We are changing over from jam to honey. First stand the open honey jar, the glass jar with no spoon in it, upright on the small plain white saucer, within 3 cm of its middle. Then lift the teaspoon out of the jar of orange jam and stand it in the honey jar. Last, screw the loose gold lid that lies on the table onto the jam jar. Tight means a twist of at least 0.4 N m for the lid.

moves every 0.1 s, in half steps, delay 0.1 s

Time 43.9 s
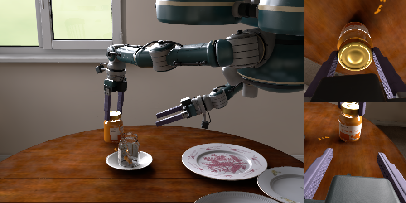C517 R506622596407536503503500600080e602582628 L466618593491599506445500417060e510554550

hold
hold
L498502501500500500517
hold
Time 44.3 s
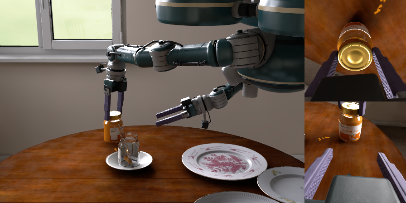C517 R506622596407536503503500600080e602582628 L466618593491599506445500417060e511554550

hold
hold
hold
hold
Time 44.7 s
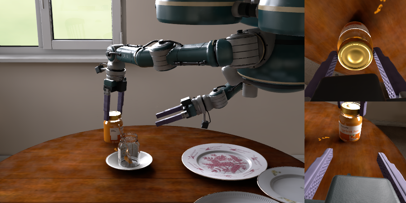C517 R506622596407536503503500600080e602582628 L466618593491599506445500417069e511554551

hold
hold
L502492499
L502476499
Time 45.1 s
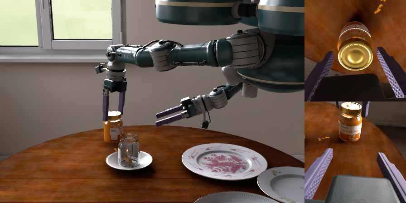C517 R506622596407536503503500600080e602582628 L466618593491599506445500417077e511554551

L505460496
L510450493
L518444487
L522444483
